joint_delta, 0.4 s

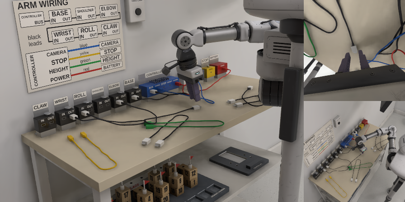R joints 66 107 -80 126 108 -100 168, 601 -41 50, -7 -19 -98, 96 -29 -1, 26. Torso joints 437. Base. Camera -255 920 460, 72 -63 -31, -67 -74 -6

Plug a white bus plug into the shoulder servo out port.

R496482452516458530506503
